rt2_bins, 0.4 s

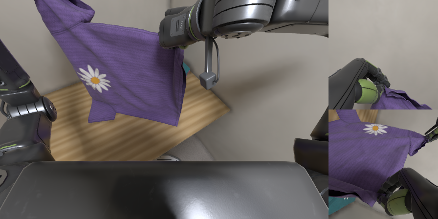R 438 -41 447, 75 -23 -62, 22 97 -9, 0, tips 17 46 122, 21 60 126, 4 55 124, -12 52 122, -27 54 109. L 558 374 551, 75 -22 -62, -61 -58 -53, 0, tips 11 -56 117, 23 -54 124, 2 -62 127, -13 -52 122, -28 -53 109. Base. Head 0 60. Camera 90 1 644, 50 0 -87, 0 -100 0

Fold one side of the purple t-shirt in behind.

0 153 117 167 132 102 143 255 128 129 127 128 128 128 128 128 128 128 127 128 128 127 128 116 126 166 126 103 147 255 128 128 128 128 128 128 128 128 128 128 128 128 128 128 128 128 128 128 128 128
